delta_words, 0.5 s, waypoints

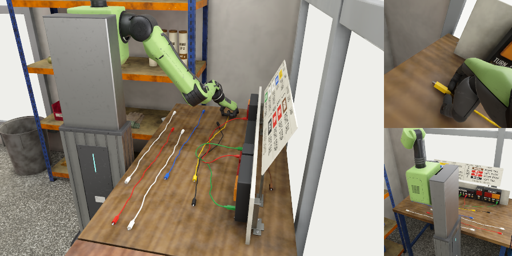R 208 702 1587, 2 97 24, 100 0 -10, 3, tips 18 34 106, 18 60 108, 7 43 74, -10 40 66. Base. Camera 697, 0 44 90, 100 0 0

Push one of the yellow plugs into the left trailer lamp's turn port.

R down 2 near 1 tipaway 0 close 3t501512494i502488494m500500497r500500497 B500500500
